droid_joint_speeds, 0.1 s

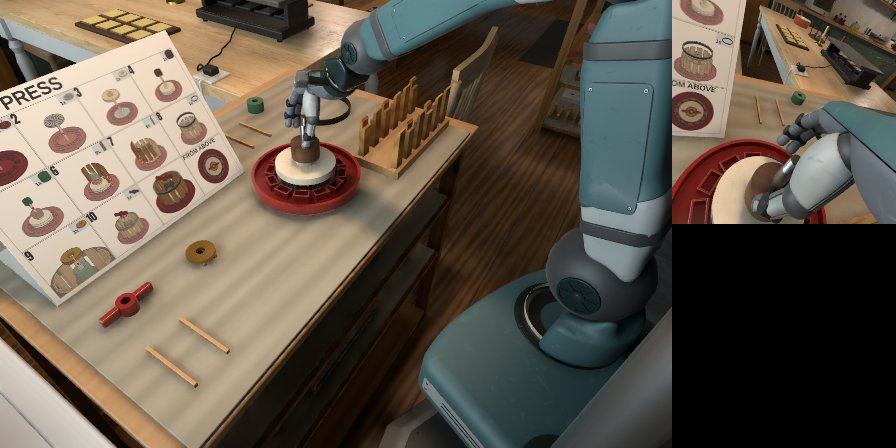R joints -10 9 116 13 26, 586 117 130, 8 28 -96, 98 -19 2, 62, tips 15 10 124, 24 87 126, 7 87 125. Torso joints 486. Base. Camera -62 453 572, 61 -40 -68, -54 -84 0

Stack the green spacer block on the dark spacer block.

[-0.05, 0.29, -0.35, -0.44, 0.50, 0.31, 0.000, 0.000, 0.000, 0.000, 0.000, 0.000, 0.000, 0.000, 0.000, 0.000, 0.000, 0.000, 0.00]
